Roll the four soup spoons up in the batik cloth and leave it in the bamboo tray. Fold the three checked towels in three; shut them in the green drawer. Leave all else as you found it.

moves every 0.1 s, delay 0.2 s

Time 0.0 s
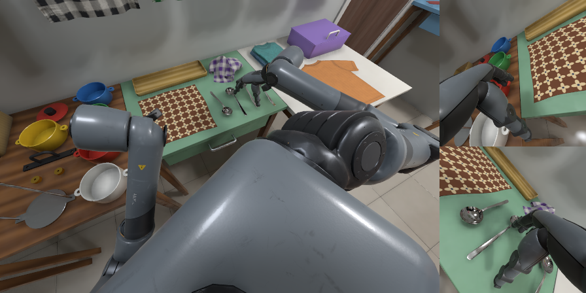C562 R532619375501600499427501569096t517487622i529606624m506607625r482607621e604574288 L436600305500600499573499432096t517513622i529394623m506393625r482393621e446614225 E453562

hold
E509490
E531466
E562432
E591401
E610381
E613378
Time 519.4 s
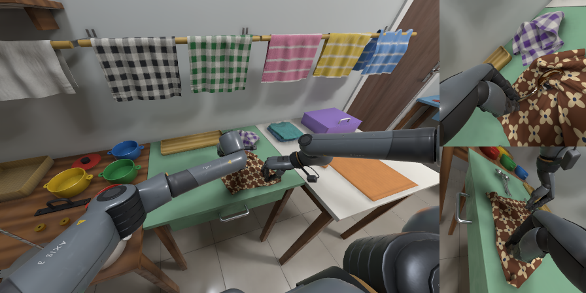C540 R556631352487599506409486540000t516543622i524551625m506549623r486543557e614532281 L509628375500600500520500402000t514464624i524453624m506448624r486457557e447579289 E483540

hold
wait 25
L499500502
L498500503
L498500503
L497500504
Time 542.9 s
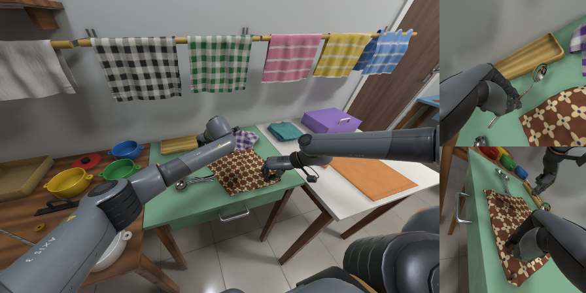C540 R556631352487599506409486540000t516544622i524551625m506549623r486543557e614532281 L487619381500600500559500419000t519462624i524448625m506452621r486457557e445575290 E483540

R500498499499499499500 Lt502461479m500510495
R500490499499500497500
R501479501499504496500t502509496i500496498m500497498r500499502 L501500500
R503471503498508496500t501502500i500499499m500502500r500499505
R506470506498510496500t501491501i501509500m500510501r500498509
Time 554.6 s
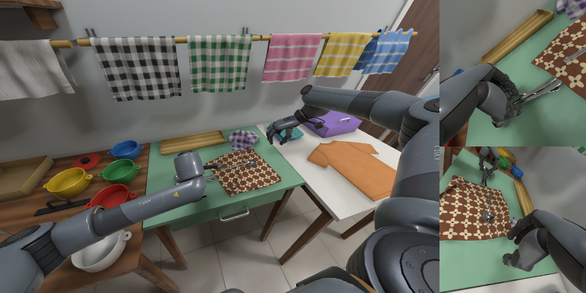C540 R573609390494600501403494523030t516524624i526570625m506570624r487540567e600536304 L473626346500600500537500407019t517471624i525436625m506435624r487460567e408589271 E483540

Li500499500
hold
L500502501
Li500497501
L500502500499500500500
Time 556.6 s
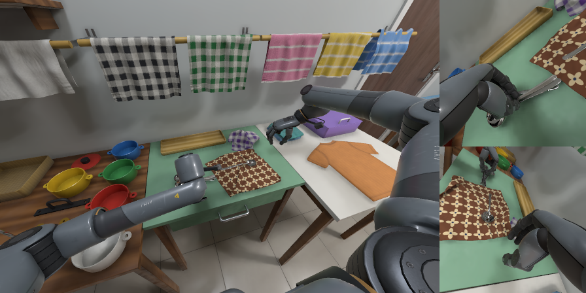C540 R573609390494600501403494523030t516524624i526570625m506570624r487540567e599536304 L473628347500600500537500407000t517460622i524443624m506444623r487460564e408590271 E483540

Lt501491497r500500497
Lt501490496m500504498r500500497
hold
Li500505498r500499498
hold
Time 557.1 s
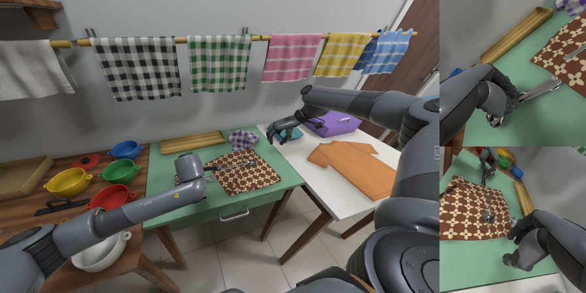C540 R573609390494600501403494523030t516524624i526570625m506570624r487540567e599536304 L473628347500600500537500407000t517457621i524445623m506446623r487460560e408589271 E483540

hold
Lr500499499
L500500500
L500499500
L500496500
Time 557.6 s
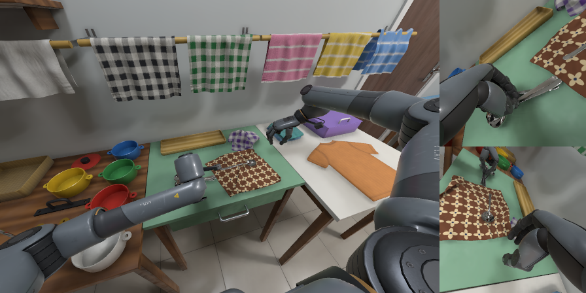C540 R573609390494600501403494523030t516524624i526570625m506570624r487540567e599536304 L473628347500600500537500407000t517457621i524445623m506446623r487458557e408589271 E483540

L501493500
L501492500
L501493500t502489496i500505498m500505498r500499499
L501495500
hold
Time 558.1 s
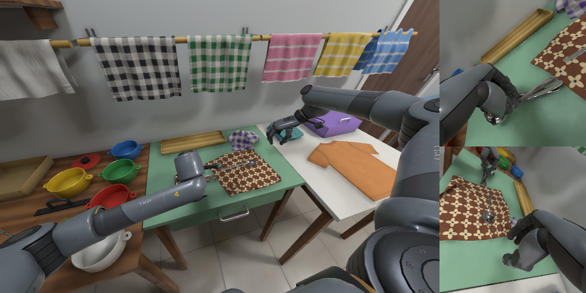C540 R573609390494600501403494523030t516524624i526570625m506570624r487540567e599536304 L473626347500600500537500407000t517455621i524446623m506447622r487458557e408589272 E483540

L500499500
Lt502491496
hold
hold
L500499500501501499500
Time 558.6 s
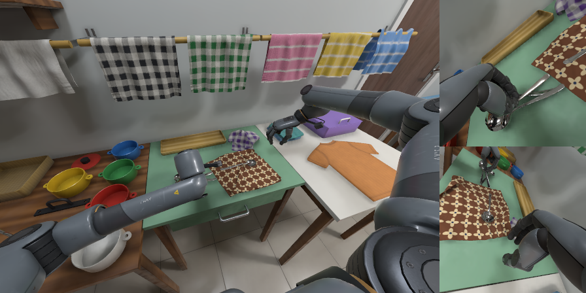C540 R573609390494600501403494523030t516524624i526570625m506570624r487540567e599536304 L473625347500600500537500407000t517455621i524445623m506448622r486457556e409588272 E483540

L500498500501501497500
L499498499501502495500
L499497499502503494500
L499497500503503493500
L500497500503503493500
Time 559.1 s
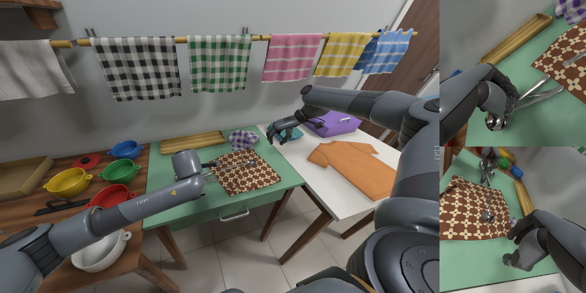C540 R573609390494600501403494523030t516524624i526570625m506570624r487540567e599536304 L473624347504600501536500407000t517455621i524445623m506448622r486457556e407589270 E483540

L500497499502503493500e490500491
L499497499502503493500
L499498500502502495500
L500498500501501497500
hold
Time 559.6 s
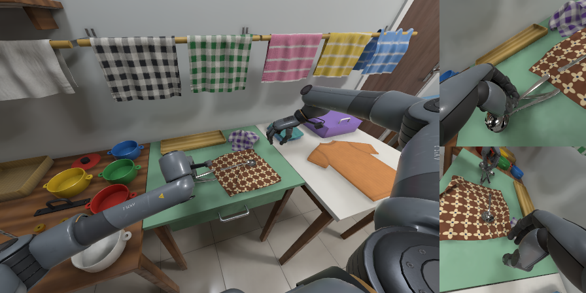C540 R573609390494600501403494523030t516524624i526570625m506570624r487540567e599536304 L474622347517598505530500405000t517455621i524445623m506448622r486457556e402590265 E483540

hold
hold
L505499502500501500500
L511497505
L517495508500502499500
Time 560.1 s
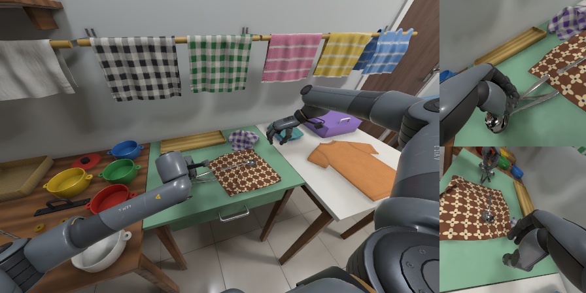C540 R573609390494600501403494523030t516524624i526570625m506570624r487540567e599536304 L474622347520598506529500404000t517455621i524445623m506448622r486457556e401590264 E483540

L522495510501502499500
L524495511501502499500
L524495511501503499500
L524496511500503498500e517495515
L525498511500502499500e517495514
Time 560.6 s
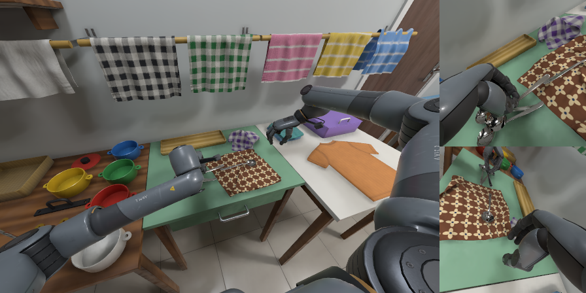C540 R573609390494600501403494523030t516524624i526570625m506570624r487540567e599536304 L485620352521598506526500403000t517455621i524445623m506448622r486457556e408590271 E483540

L525499511501502499500e519496513
L525499511501503499500
L525499511
L525500510500502499500
L525500510500502499500
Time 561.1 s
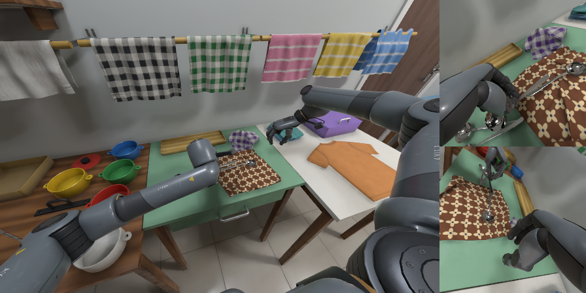C540 R573609390494600501403494523030t516524624i526570625m506570624r487540567e599536304 L498619358524597505521500402000t517455621i524445623m506448622r486457556e418588278 E483540

L525501510501502500500
L525501510501502500500
L525501510501503499500
L525501510500503499500e521493508
L524503509500502499500e521493507
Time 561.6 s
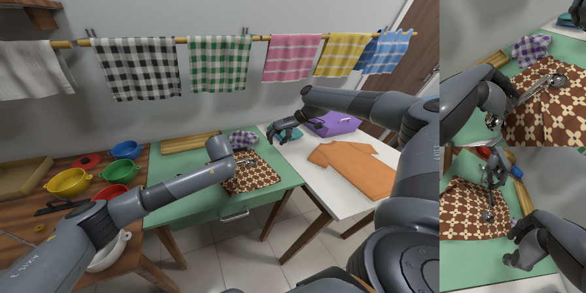C540 R573609390494600501403494523030t516524624i526570625m506570624r487540567e599536304 L512620364525597504517500401000t517455621i524445623m506448622r486457556e431586283 E483540

L519508507501501500500e518497504
L514514504
L508513502
L504509501
hold
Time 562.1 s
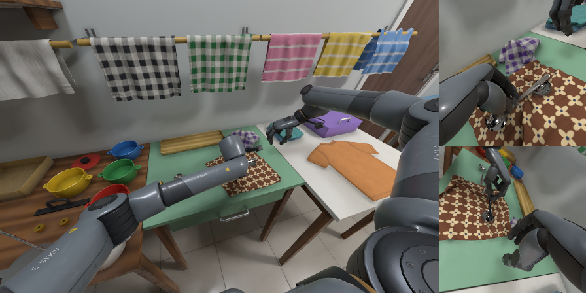C540 R573609390494600501403494523030t516524624i526570625m506570624r487540567e599536304 L523624368525597503514500401000t517455621i524445623m506448622r486457556e441584286 E483540

L500501500
hold
hold
L500501499
hold
L499502500
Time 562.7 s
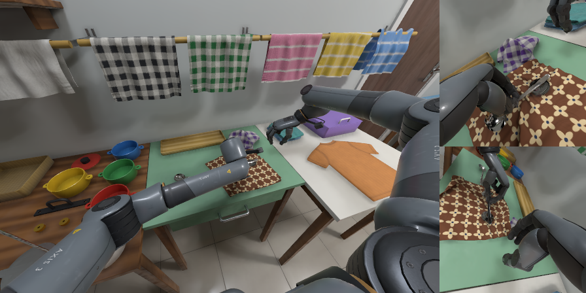C540 R573609390494600501403494523030t516524624i526570625m506570624r487540567e599536304 L523626368525597504514500401000t517455621i524445623m506448622r486457556e443585286 E483540

L499502500
L499502499
L499501499
hold
hold
